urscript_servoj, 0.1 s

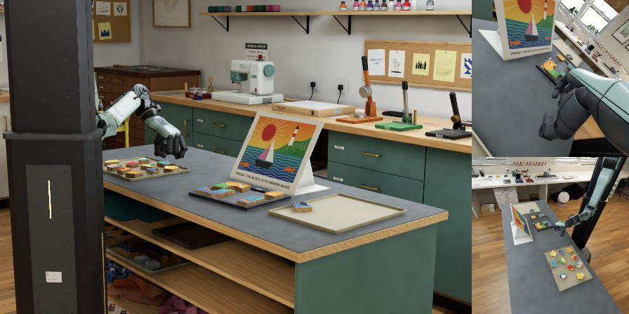R joints 16 5 103 -40 -110 89, 434 -239 94, 1 -2 -100, -48 -88 1, 25, tips 22 26 128, 22 87 130, 8 52 89, -13 48 79. Torso joints 790. Base. Camera -2019 -658 599, 98 7 -20, 7 -100 0
servoj([0.2871, 0.0867, 1.7957, -0.6996, -1.9271, 1.5546])
rq_move(201)
set_thumb([0.022, 0.026, 0.128])
set_index([0.022, 0.087, 0.130])
set_middle([0.008, 0.052, 0.089])
set_ring([-0.013, 0.048, 0.079])
set_torso([0.790])
set_base([0.000, 0.000, 0.0000])

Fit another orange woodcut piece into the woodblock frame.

servoj([0.1521, 0.1068, 1.7684, -0.6845, -1.9338, 1.6813])
rq_move(200)
set_base([0.000, 0.000, 0.0002])
